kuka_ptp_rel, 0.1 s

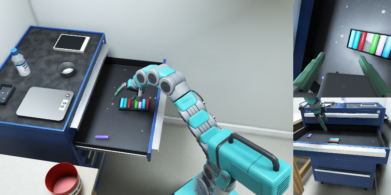R joints 12 2 -11 14 41 29 41, 578 185 894, 43 28 -86, -46 -75 -48, 80. Torso joints 209. Camera -169 590 1926, 51 -37 -78, -59 -81 0

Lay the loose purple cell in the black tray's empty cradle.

PTP_REL {A1 0.46, A2 0.98, A3 -1.56, A4 -2.07, A5 -0.37, A6 1.28, A7 5.88}
